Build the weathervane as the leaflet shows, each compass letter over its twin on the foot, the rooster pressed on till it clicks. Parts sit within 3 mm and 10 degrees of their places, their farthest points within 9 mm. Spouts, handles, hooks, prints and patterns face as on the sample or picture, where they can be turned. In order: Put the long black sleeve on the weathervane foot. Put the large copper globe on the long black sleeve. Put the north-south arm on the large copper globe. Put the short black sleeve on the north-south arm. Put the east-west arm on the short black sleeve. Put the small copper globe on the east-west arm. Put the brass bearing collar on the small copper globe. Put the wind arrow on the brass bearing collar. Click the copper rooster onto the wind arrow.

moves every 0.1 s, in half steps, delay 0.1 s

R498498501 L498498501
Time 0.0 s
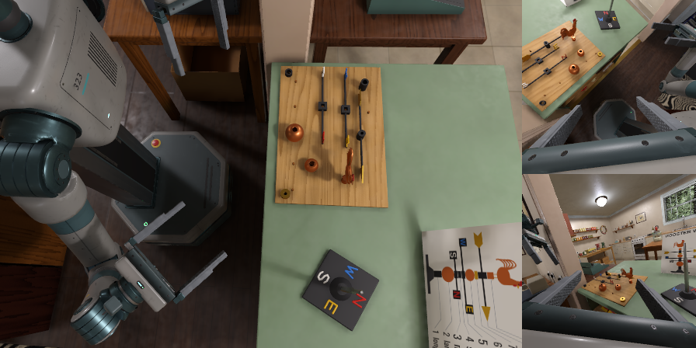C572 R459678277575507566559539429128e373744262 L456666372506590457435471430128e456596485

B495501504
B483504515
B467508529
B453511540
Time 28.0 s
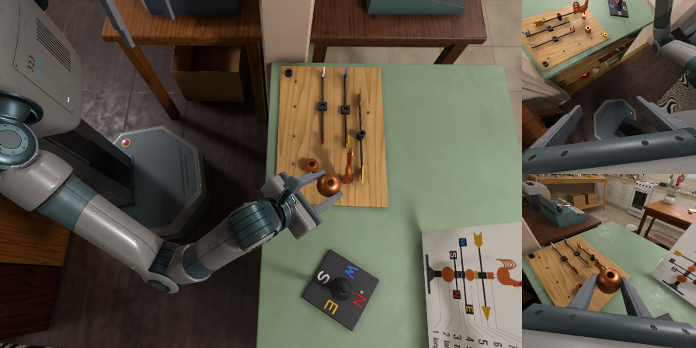C572 R530691301565563542554501416053e429710257 L423666394513590459448471420128e403595505

R533438379500544498500e518458476
R533438377498544500500e520456476
R531436380498546500500e522454479
R531436380498546500500e525450481
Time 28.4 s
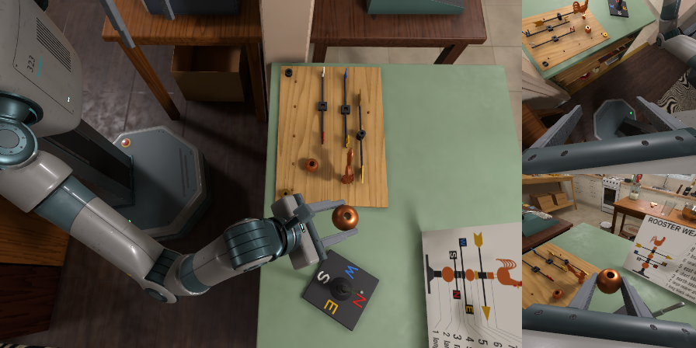C572 R536680279574563524531501405053e431703252 L423666394513590459448471420128e403596505

R528440386500544498500e523452483
R526446393500538498500e518450480
R520454415500532498500e509452474
R513466440500522500500e502458471
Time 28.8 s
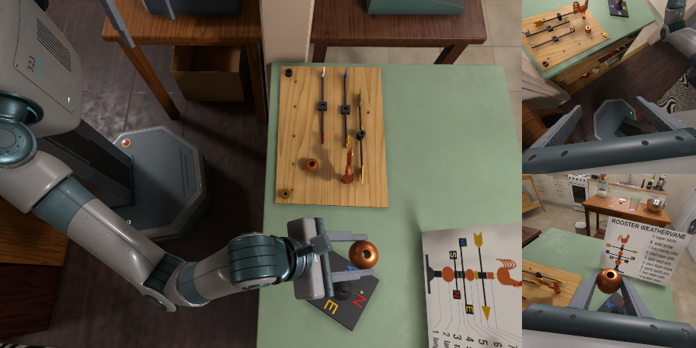C572 R541671260577563505506500400053e435695249 L423666394513590459448471420128e403596505

R505478464500514500500e500472478
R501488484
hold
hold
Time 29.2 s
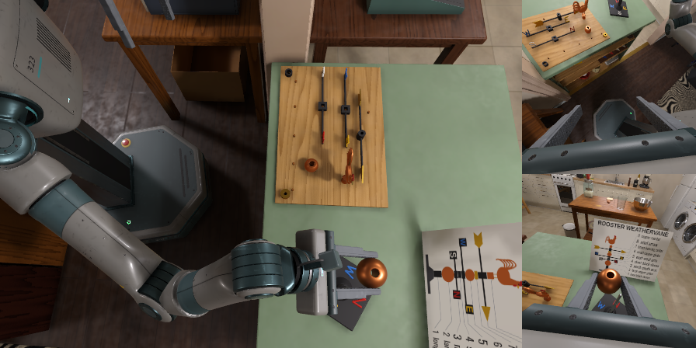C572 R543668253577563499498501400053e435689244 L423666393513590459448471420128e403596505

R498496502498500498500
hold
hold
R496496501500500500500
hold
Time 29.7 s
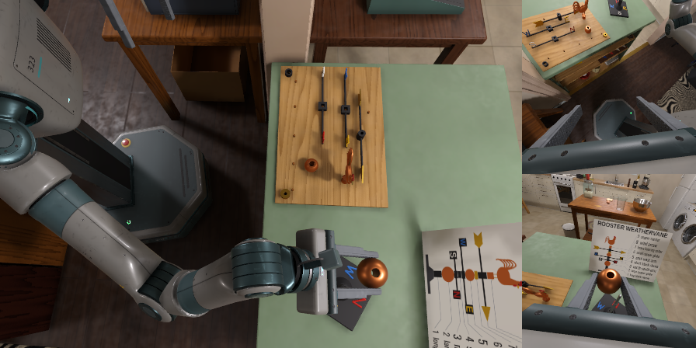C572 R543668253578563498498500400053e435689244 L423666393513590459448471420128e403596505

hold
R494496491
R489498478
R482502459
R478508449
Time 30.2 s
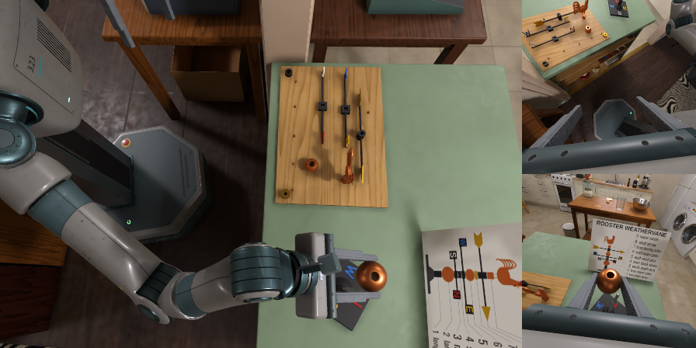C572 R542668251578563498498500400053e435689244 L423666394513590459448471420128e403596505

R482518459
R489524478
R495528493
R498528500
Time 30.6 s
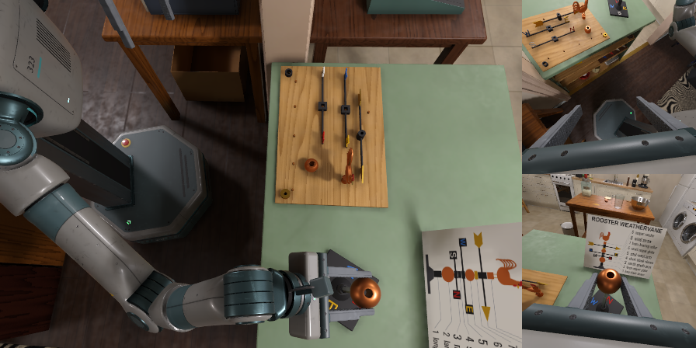C572 R540671244578563499498500400053e430690239 L423666393513590459448471420128e403596505

R496540503
R496556503e480538510
R496570501
R498572502
